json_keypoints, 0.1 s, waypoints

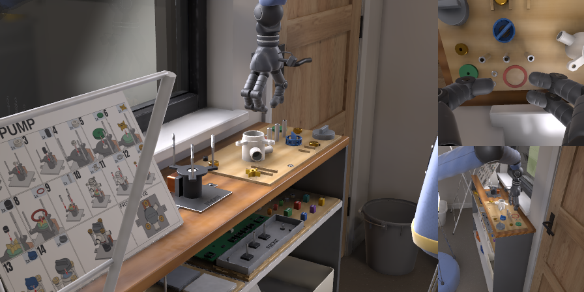R 711 -225 958, 0 0 -100, 4 100 0, 48, tips 0 -36 159, 15 34 160, -15 35 160. Camera -175 1274 1427, 54 -78 -32, -82 -57 0
{"arm": {"points": [711.3, -225.6, 1077.8, 709.4, -259.5, 957.7, 712.3, -191.1, 957.9], "thumb": [0.0, -36.4, 159.0], "index": [15.2, 34.4, 160.2], "middle": [-15.2, 34.6, 160.2]}}

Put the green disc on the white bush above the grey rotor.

{"arm": {"points": [714.8, -253.8, 1072.8, 711.9, -288.5, 953.0, 717.5, -220.4, 952.6], "thumb": [0.0, -36.3, 159.0], "index": [15.2, 34.5, 160.1], "middle": [-15.2, 35.0, 160.1]}}
